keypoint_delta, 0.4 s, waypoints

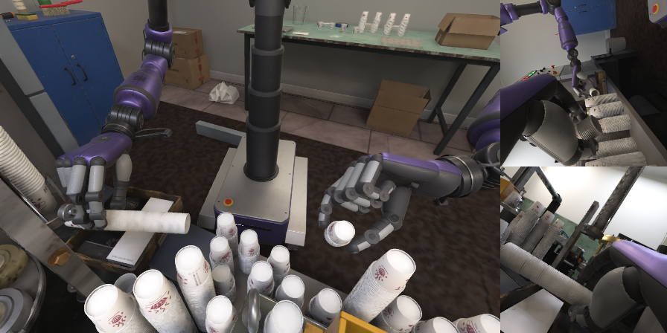R -364 479 350, 5 71 -70, -3 -70 -71, 46, tips 27 46 218, 42 119 219, 11 118 219, -17 75 98, -39 73 89. L 200 422 276, -66 42 -62, 73 20 -65, 26, tips 26 -46 218, 27 -120 219, 12 -77 115, -18 -72 103, -38 -72 93. Camera 1154, 1 66 75, 100 -1 0

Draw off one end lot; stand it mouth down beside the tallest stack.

R500492469498519556498565559t500508498i500498500m500496499r499500500l501499500 L502561501495450484516463464t500496499i500504499m500500501r500499500l501500500
